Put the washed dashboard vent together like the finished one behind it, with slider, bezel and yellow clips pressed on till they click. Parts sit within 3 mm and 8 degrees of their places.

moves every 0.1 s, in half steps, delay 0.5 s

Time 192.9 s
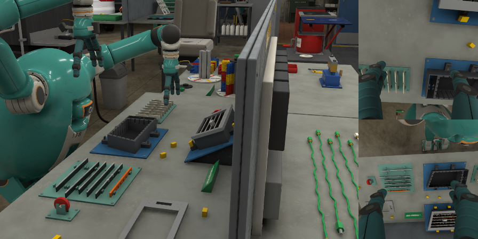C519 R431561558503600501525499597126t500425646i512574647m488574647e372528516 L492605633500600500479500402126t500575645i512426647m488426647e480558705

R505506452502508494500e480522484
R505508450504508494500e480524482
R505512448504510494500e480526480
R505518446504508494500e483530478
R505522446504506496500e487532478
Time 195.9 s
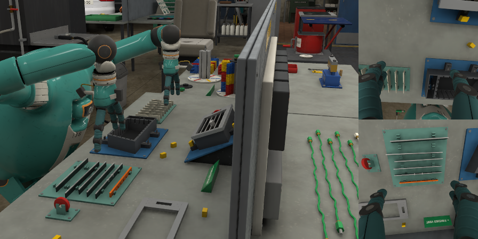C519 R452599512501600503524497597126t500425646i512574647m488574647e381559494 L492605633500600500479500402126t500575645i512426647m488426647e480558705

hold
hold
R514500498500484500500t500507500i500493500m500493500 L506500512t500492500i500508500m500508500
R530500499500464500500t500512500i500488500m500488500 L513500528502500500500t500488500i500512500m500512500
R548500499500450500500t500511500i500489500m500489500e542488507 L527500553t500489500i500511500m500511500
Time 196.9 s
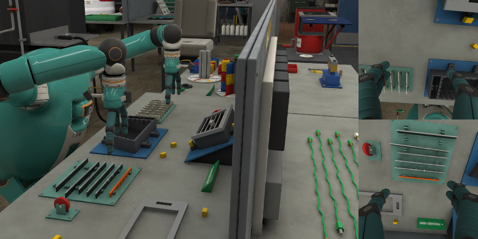C519 R460600512499600501499499600110t500436646i512563647m488563647e389558495 L495605640500600501479501402110t500564646i512437647m488437647e479558710

R568508500500434500500t500507500i500489500m500489500e567496526 L513560530t500493500i500512500m500512500
R566514498500434500500t500508500i500488500m500488500 L506546510502500498500t500492500i500512500m500512500e498512510
R560524497500434500500t500508500i500488500m500488500 L502524502t500491500i500512500m500512500
R552538497502436500500t500509500i500488500m500488500 Lt500491500i500512500m500512500
R534544499502444500500t500509500i500488500m500488500 Lt500491500i500512500m500512500
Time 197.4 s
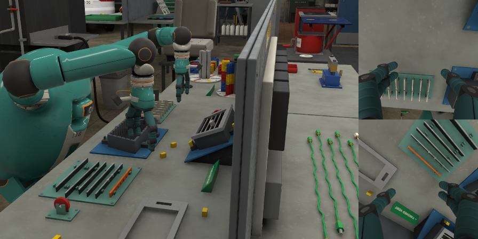C519 R478600512498600502441497580084t500446646i512547647m488547647e407557499 L504613659500600504479504402083t500554646i512454647m488454647e474563724

R516540500500458500500t500509500i500488500m500488500 L500500500t500489500i500512500m500512500
R504524500500476500500t500512500i500488500m500488500 Lt500488500i500512500m500512500
Rt500512500i500494500m500494500 Lt500488500i500505500m500505500
Rt500512500i500495500m500495500 Lt500487500i500505500m500505500
Rt500513500 Lt500487500
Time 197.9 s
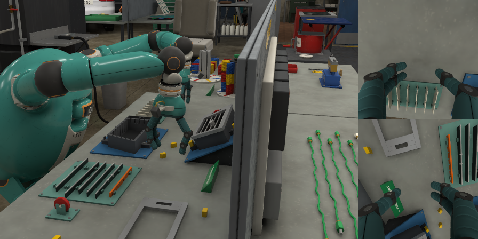C519 R493608512496600501406495534054t500458646i512530647m488530647e422559505 L504620661501600505479505402053t500542646i512471647m488471647e474565725

Rt500510497i500490497m500490497 Lt500494498i500507498m500507498
Rt500504500i500499500m500499500 Lt500499500i500501500m500501500 B495498500
Rt500502500i500501500m500501500 Lt500493498i500505499m500505499 B483493499
Rt500501501 Lt500481493i500512495m500512495 B469486498
Lt500498500i500499500m500499500 B457481498
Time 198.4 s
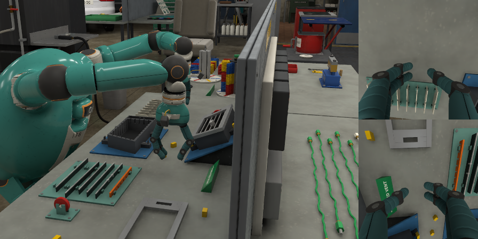C519 R494611512495600501403495523026t500475646i512519647m488519647e422561505 L504619661501600505479505402024t500523646i512482647m488482647e474565725

Lt500504502 B451478498
Li500492503m500492503 B451478498
B456481498
B466486498
B480491499
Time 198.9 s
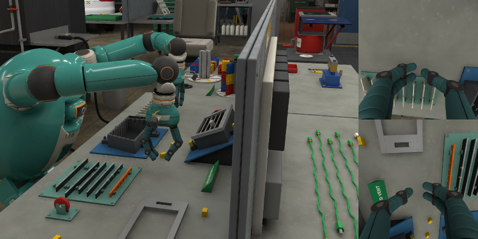C519 R477611508495600501403495524019t500481645i512517646m488517646e409561503 L489619657501600505478505403005t500512643i512490644m488490644e462565722

hold
hold
L506504500
hold
hold
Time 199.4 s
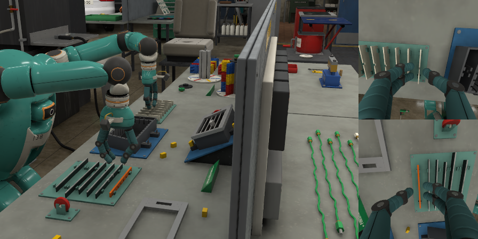C519 R455611503496600501403496525019t500481645i512517647m488517647e385561498 L468619652501600505478505403017t500518645i512484647m488484647e440565717

hold
hold
R500512502 L500512502
R498528504 L496522504
R498550502 L498528502
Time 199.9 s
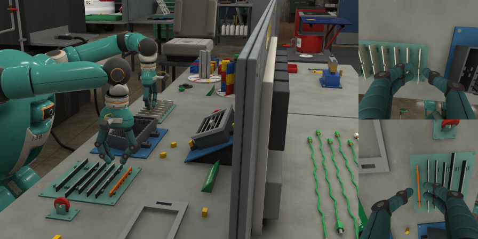C519 R457611503495600501403495525019t500481645i512517647m488517647e386561498 L469619652501600505478505403017t500518645i512484647m488484647e440565717

R500562502 L500526500
R500556500 L500518500
R500538500
R500518500
hold
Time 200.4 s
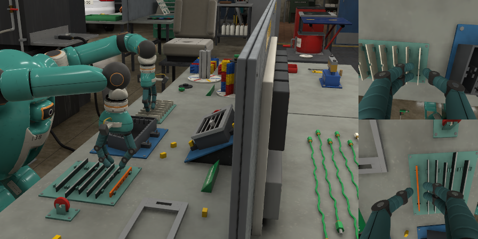C519 R457617504495600501403495525019t500481645i512517647m488517647e385563497 L469623653501600505478505403017t500518645i512484647m488484647e440567718

R500500500
hold
L500502500t500496500i500504500m500504500
L500514498500502502500i500505500m500505500
L500524498t500495500i500505500m500505500
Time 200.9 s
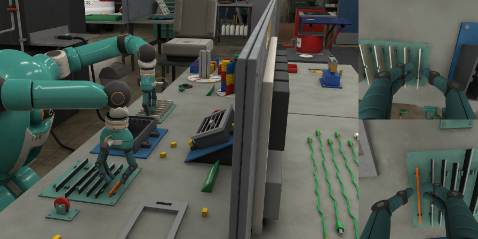C519 R457626504495600501403495525019t500481645i512517647m488517647e385566496 L469626653501600505478505403017t500518645i512484647m488484647e440568718

L500520500t500495500i500505500m500505500
L500510500t500495500i500505500m500505500
L500504500t500495500i500505500m500505500
Lt500495500i500505500m500505500
Lt500496498i500503498m500503498
Lt500487493i500511495m500511495
Lt500478487i500517491m500517491
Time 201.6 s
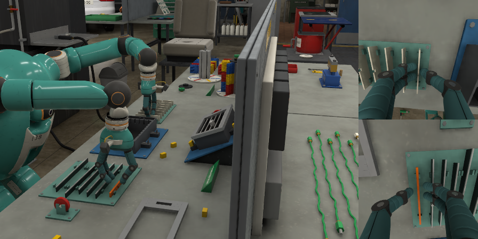C519 R457626504495600501403495525019t500481645i512517647m488517647e385566496 L469630653500600505477505403003t500511645i512490647m488490647e441569718

L500498500t500476486i500519490m500519490
L500486500i500520490m500520490
L498470496
L495448474502500500500
L487434446
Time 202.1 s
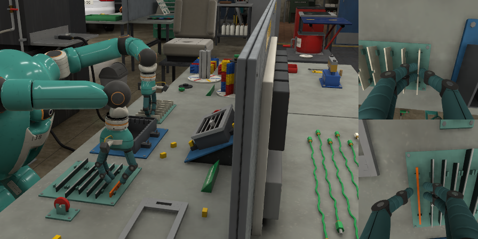C519 R457626504495600501403495525019t500481645i512517647m488517647e385566496 L469630653500600505477505403000t500508645i512493646m488493646e441569718

L480448415e526474429
L477472395502500498500e530480409
L475488385e528488399
L473496383
L471502385502500500500
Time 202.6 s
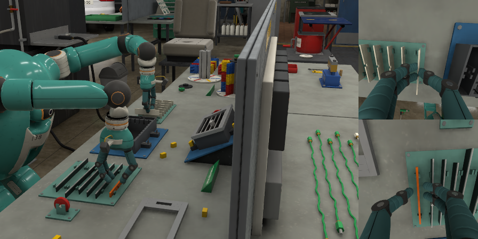C519 R457626504495600501403495525019t500481645i512517647m488517647e385566496 L467618645500600505477505403000t500507644i512493646m488493646e443566713

L473500385
L473502385502500498500
L473500385
L473500389
L474502399500500500500
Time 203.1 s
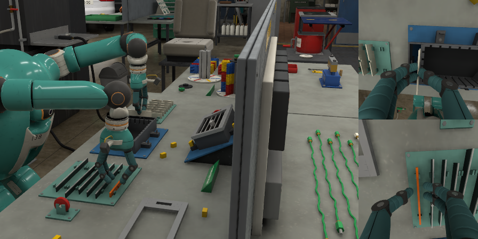C519 R457626504495600501403495525019t500481645i512517647m488517647e385566496 L461615613501600507477507403000t500507644i512493646m488493646e450563685

L484506432
L493506464500500498500
L498504486
L498502496
hold
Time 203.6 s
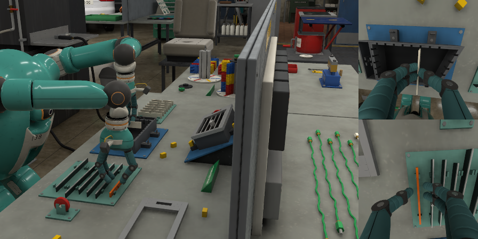C519 R457626504495600501403495525019t500481645i512517647m488517647e385566496 L455616586501600509477509403000t500507644i512493646m488493646e446563654

hold
hold
L504502500502502506500
L508504498504502510500
L506506498504500508500
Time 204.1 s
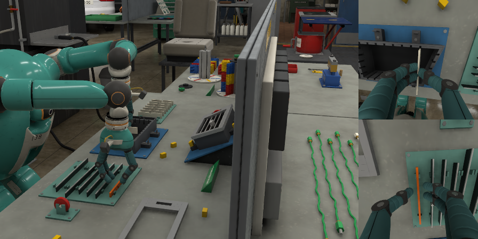C519 R457626504495600501403495525019t500481645i512517647m488517647e385566496 L454617581502600509477509403000t500507645i512493646m488493646e445564649

L504508500
L504506500
L504504498
L500506498498500494500
L496508500496500490500
hold
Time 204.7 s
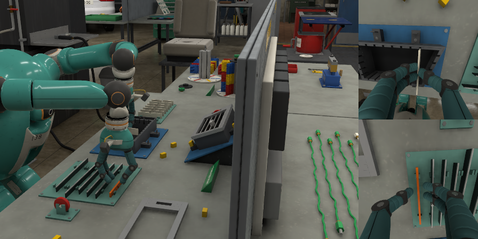C519 R457626504495600501403495525019t500481645i512517647m488517647e385566496 L455617581497599511476510403000t500507644i512493646m488493646e444565647

hold
L500500500
hold
L500502500t500483491i500515493m500515493
L500512500t500494497i500505498m500505498
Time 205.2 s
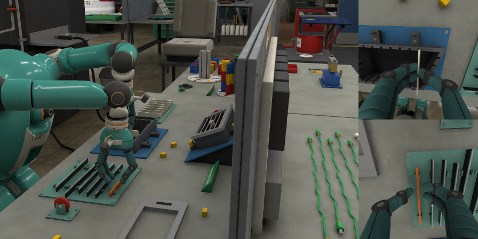C519 R457626504495600501403495525019t500481645i512517647m488517647e385566496 L455619581501600510476510403000t500507644i512493646m488493646e445565648

L500522500t500501500i500499500m500499500
L500522500t500502500i500498500m500498500
L500516500t500503500i500497500m500497500
Lt500504500i500496500m500496500
L500498500t500507500i500493500m500493500
L500484500
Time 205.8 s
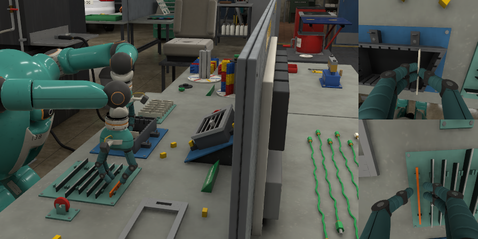C519 R457626504495600501403495525019t500481645i512517647m488517647e385566496 L455622581501600510476510403000t500509645i512492647m488492647e445567648

L502472506t500506501
L509472540t500503501
L518478580t500501500i500499500e524480581
L527488613498500500500e525482611
L529496627e521492625
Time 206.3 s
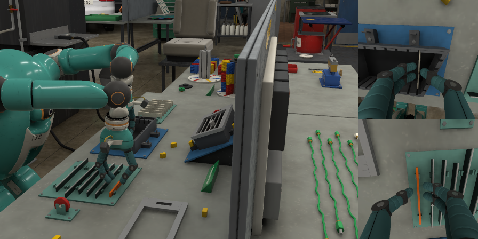C519 R457626504495600501403495525019t500481645i512517647m488517647e385566496 L455622581501600509476510403012t500515645i512486647m488486647e445567648

L529500631
L529498629498500502500
L529498629
L529500631
L531502631500500500500
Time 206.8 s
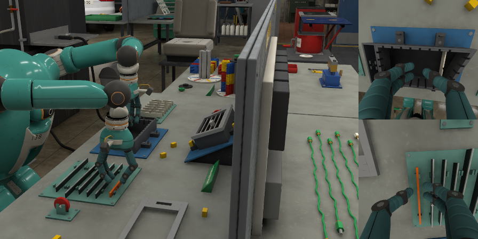C519 R457626504495600501403495525019t500481645i512517647m488517647e385566496 L461618607502600508476509403017t500518645i512484647m488484647e450563671

L529506629498500502500e459502611
L527516617e458504595
L522528597e462510575
L513534560500498500500e475510545
L507530524
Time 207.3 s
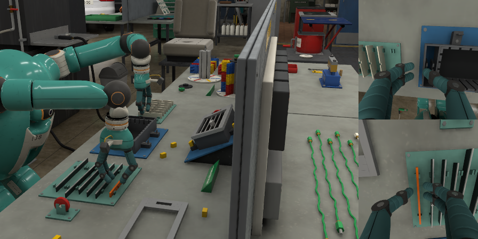C519 R457626504495600501403495525019t500481645i512517647m488517647e385566496 L467618639501600507476507403017t500518645i512484647m488484647e445565706

L502516504500500500500
L500504498
hold
hold
L500514500t500496500i500505500m500505500
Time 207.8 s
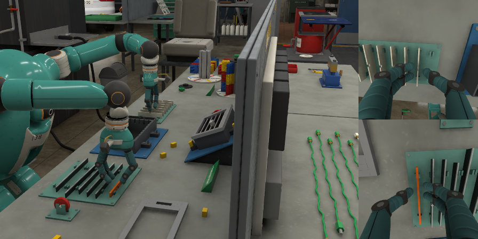C519 R457626504495600501403495525019t500481645i512517647m488517647e385566496 L471625661500600505477505403017t500518645i512484647m488484647e437567723

L500528500
L498524500t500496500i500505500m500505500
L500512498t500496501i500505500m500506500
Lt500496501i500505500m500505500
Lt500495500i500505500m500506500
Lt500494500i500505500m500505500
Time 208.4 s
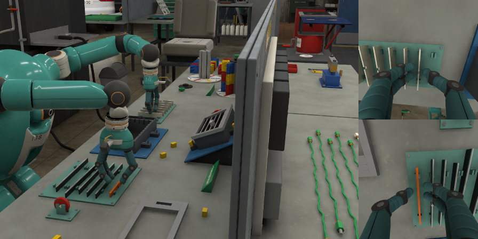C519 R457626504495600501403495525019t500481645i512517647m488517647e385566496 L471628661500600505477505403011t500515645i512487647m488487647e437568723

Lt500495498i500504498m500504498
Lt500486492i500511494m500511494
L500498500t500477486i500517490m500518490
L500486500t500476485i500519490m500520489
L498470496i500519490
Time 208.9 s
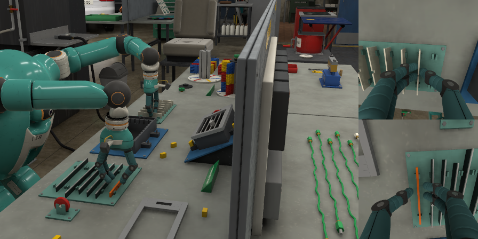C519 R457626504495600501403495525019t500481645i512517647m488517647e385566496 L471630660500600505477505403000t500510646i512492647m488493648e437569723

L493448474
L489432446
L482446414502500500500
L477472389e540486409
L473490379502500500500e539490397
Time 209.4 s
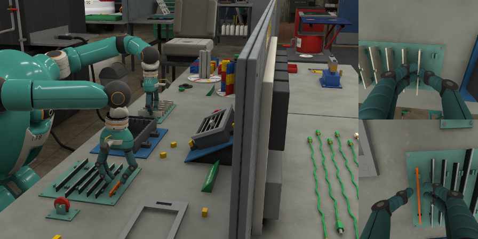C519 R457626504495600501403495525019t500481645i512517647m488517647e385566496 L471627660500600505477505403000t500508645i512494646m488494646e437568723

L473498379502500498500e531490393
L473502379502500498500
L473500377
L473500379502500500500
L473500381
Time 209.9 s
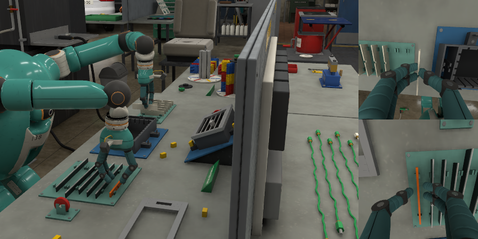C519 R457626504495600501403495525019t500481645i512517647m488517647e385566496 L466615636500600506477506403000t500508644i512494646m488494646e446563703

L475502385
L477502395500500498500
L484504430
L491506464500500498500
L498506488
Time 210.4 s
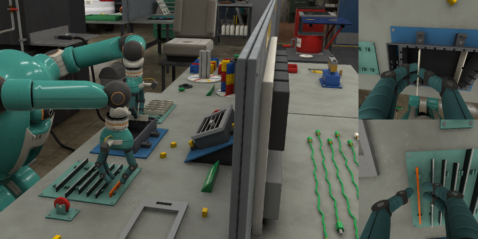C519 R457626504495600501403495525019t500481645i512517647m488517647e385566496 L460616603501600509477509403000t500508644i512494646m488494646e450563670

hold
L500500500
hold
L500500500
L500502500500502506500
